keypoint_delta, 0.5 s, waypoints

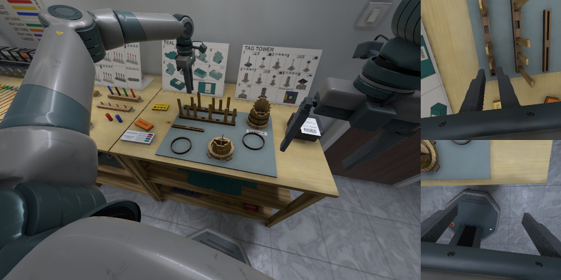R 249 277 192, 0 100 0, 93 0 -38, 128. L -106 384 674, 1 100 0, -21 0 -98, 22. Base. Camera 521, 0 76 65, 100 0 0

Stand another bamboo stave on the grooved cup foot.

R500500500 L501544500499500500498500500 B500500500
